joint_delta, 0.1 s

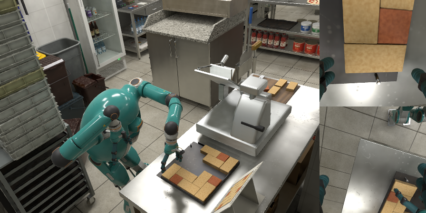R joints 134 118 -66 128 131 -115 -40, 271 -359 261, 0 0 -100, 0 100 0, 126, tips 0 -75 146, 12 74 147, -12 74 147. L joints 119 7 -68 59 -88 89 -34, 459 -208 69, -5 -13 -99, -36 -92 14, 115, tips 0 67 145, 12 -64 147, -12 -65 147. Torso joints 404. Base. Camera 918 -1196 1190, -36 75 -56, 92 36 -12

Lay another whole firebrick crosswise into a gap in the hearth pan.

Ri500500500 L482597511646514521566504t500502500i500497500m500498500 B500500500
